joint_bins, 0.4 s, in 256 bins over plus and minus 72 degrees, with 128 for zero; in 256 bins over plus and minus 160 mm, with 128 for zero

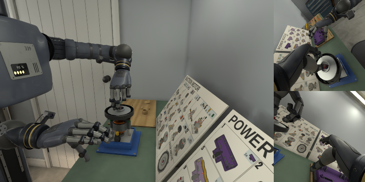R joints -30 12 -23 138 -50 -29 52, 414 -124 126, 76 11 -64, 65 -3 76, 96, tips 15 -12 123, 21 106 124, 4 106 125, -13 107 122, -28 104 102. L joints 83 46 -87 117 97 -55 -19, 425 58 175, 0 0 -100, -7 100 0, 24, tips 16 -27 125, 24 -66 125, 6 -66 125, -10 -40 66, -22 -39 59. Torso joints 751. Base. Camera 561 -421 372, -12 95 -28, 99 12 -1

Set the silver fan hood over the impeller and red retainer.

128 128 128 128 128 128 128 255 128 128 128 128 128 128 128 128 128 128 128 128 128 128 128 130 130 131 126 134 124 123 63 127 128 127 128 128 128 128 128 128 128 128 128 128 128 128 128 128 128 128
